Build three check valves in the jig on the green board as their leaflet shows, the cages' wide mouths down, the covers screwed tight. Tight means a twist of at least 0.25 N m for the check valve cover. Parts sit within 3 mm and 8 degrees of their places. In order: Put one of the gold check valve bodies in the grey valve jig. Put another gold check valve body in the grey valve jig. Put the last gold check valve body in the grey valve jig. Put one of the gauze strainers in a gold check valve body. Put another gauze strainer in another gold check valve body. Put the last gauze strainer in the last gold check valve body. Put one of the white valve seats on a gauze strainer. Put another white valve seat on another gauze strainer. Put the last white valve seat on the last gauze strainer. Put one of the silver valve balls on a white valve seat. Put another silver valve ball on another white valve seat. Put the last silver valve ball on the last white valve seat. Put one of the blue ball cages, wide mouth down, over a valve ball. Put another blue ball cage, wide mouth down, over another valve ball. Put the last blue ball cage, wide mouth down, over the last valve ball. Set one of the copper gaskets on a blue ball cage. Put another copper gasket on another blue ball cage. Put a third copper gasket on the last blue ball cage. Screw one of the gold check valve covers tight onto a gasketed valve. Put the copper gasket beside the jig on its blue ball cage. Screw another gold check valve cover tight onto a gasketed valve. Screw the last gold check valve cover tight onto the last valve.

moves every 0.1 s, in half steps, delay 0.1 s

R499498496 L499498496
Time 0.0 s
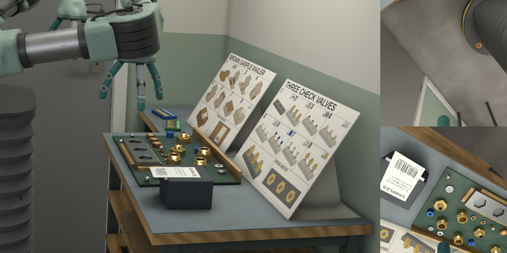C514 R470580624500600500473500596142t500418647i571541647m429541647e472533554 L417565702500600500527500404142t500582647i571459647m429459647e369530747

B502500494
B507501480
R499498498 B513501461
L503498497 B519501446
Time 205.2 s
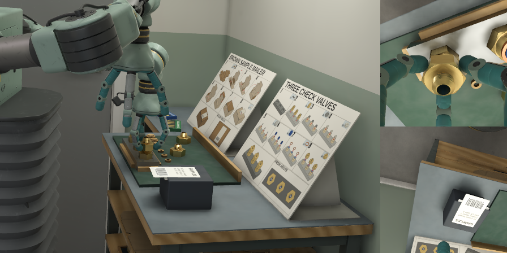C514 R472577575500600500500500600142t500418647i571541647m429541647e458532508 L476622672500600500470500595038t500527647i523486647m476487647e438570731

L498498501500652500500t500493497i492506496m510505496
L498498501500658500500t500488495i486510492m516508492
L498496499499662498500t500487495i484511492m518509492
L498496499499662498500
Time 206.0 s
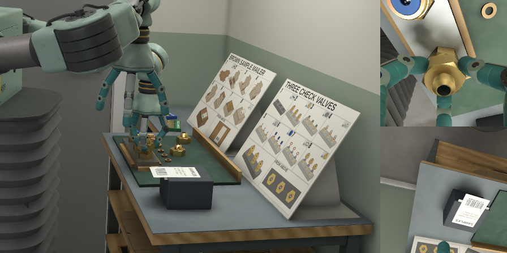C514 R472577575500600500500500600142t500418647i571541647m429541647e458532508 L476623672500600500598500518036t500526646i522487646m477488646e439559732

L498496499500662500500
L498496501500662500500
L498496501500664500500
L498496501500664500500
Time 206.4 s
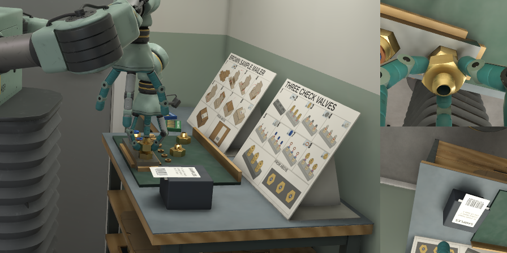C514 R472577575500600500500500600142t500418647i571541647m429541647e458532508 L476623672500600500577500436036t500526646i522487646m477488646e440554732

L498496499500664500500
L498496499500662500500
L498496499500662500500
L498496499500664500500
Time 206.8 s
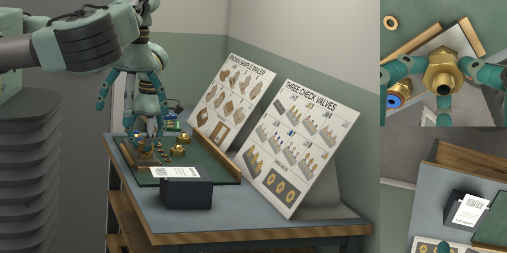C514 R472577575500600500500500600142t500418647i571541647m429541647e458532508 L476623672500600500501500400036t500526646i522487646m477488646e440550732

L498496499500664500500
L498496501500664500500e506464492
L498496499500664500500
L498496499500662500500
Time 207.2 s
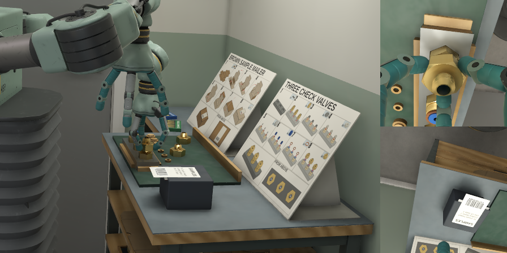C514 R472577575500600500500500600142t500418647i571541647m429541647e458532508 L476623673500600500424500436036t500526646i523487646m478487646e441544731

L498496499500654500500
L498496499500614500500
L498496499500568500500
hold
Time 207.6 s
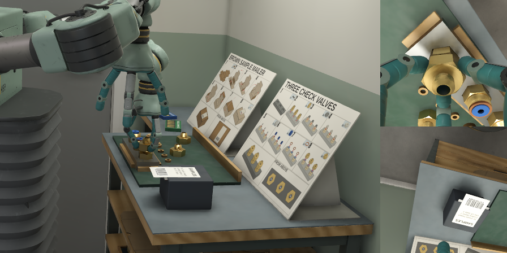C514 R472577575500600500500500600142t500418647i571541647m429541647e458532508 L476623672500600500400500498036t500526646i522487646m478487646e442541730

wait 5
L498494499
hold
L497494497
hold
hold
Lt500491497i489508495m513506495
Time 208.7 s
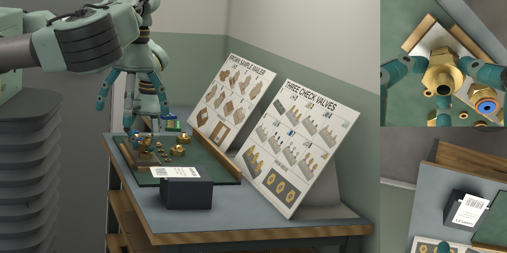C514 R472577575500600500500500600142t500418647i571541647m429541647e458532508 L476623672500600500400500502036t500526646i523487646m477487647e442541730

Lt500497499i496503499m505502499
Lt500501500i501500500m499500500
L498494499500492500500t500502500i502499500m498499500
L498496499500452500500t500503500i503498500m498499500
L498496499500404500500t500504500i504498500m497498500
L498498501500366500500t500503500
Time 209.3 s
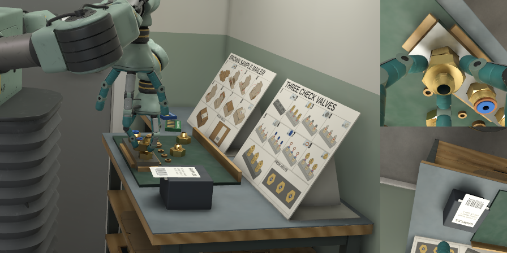C514 R472577575500600500500500600142t500418647i571541647m429541647e458532508 L476622672500600500400500491042t500529646i525485647m474486647e442542730

L498498501500346500500
L498498501500340500500t500501500m498499499
L498498499500338500500
L498498499500338500500t500501500
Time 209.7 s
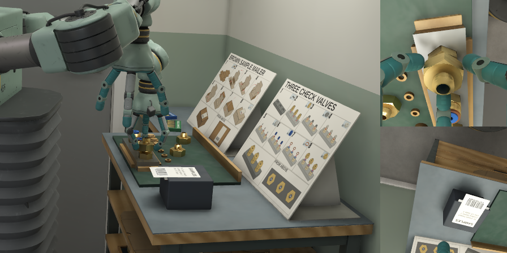C514 R472577575500600500500500600142t500418647i571541647m429541647e458532508 L476622672500600500437500423048t500532646i528484647m472484647e441546731

L498498499500336500500
L498498499502336499500i501500500
L498498499502336499500
L498498499502338499500
